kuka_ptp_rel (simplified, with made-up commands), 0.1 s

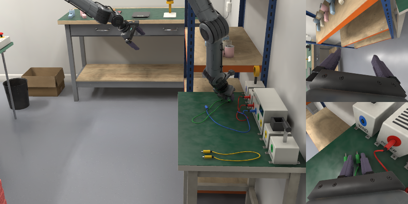R joints 13 38 -78 64 21 -9 -119, 412 -267 29, 68 20 -71, 27 -96 0, 25. L joints -58 40 -24 131 35 -24 129, 212 269 258, 71 0 -71, -66 -35 -66, 94. Torso joints 708. Base. Camera -935 -1464 833, 53 74 -42, 81 -59 -2

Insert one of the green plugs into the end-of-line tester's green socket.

R: PTP_REL {A1 -0.09, A2 -0.59, A3 0.04, A4 -0.62, A5 0.43, A6 -0.42, A7 -0.21}
